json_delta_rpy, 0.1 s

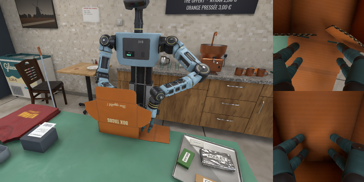R 424 -55 797, 0 0 -100, 100 6 0, 51, tips 19 -36 130, 19 31 130, -19 29 130, -19 -31 130. L 406 149 823, 5 -24 -97, -98 -20 0, 76, tips 19 45 131, 19 -47 131, -19 -44 131, -19 50 130. Base. Camera 1094 264 1364, -88 -23 -41, -26 97 2

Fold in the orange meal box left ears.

{"right": {"grip": 0.52}, "left": {"position": {"x": -9.5, "y": 22.4, "z": 2.6}, "grip": 0.67, "index": {"index_x": 0.0, "index_y": 1.3, "index_z": -0.3}}}
